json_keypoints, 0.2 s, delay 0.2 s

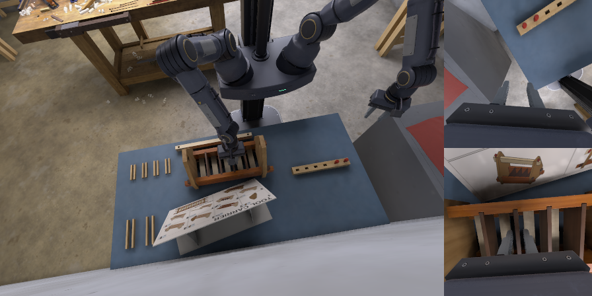R 455 -233 58, 18 -1 -98, 0 -100 1, 22. L 421 358 191, 0 0 -100, -58 -82 0, 38. Base. Camera 794 -241 947, -43 -3 -90, 15 98 -10
{"right": {"points": [434.1, -231.1, 175.7, 455.2, -211.4, 57.3, 455.1, -253.7, 57.8]}, "left": {"points": [421.8, 358.4, 311.3, 404.7, 334.7, 191.4, 438.0, 382.0, 191.2]}, "base": [0.0, 0.0, 0.000]}

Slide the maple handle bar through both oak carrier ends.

{"right": {"points": [434.2, -230.3, 180.9, 455.4, -203.1, 62.4, 455.4, -260.9, 63.2]}, "left": {"points": [419.8, 353.6, 310.6, 403.2, 329.6, 190.6, 437.0, 376.5, 190.5]}}
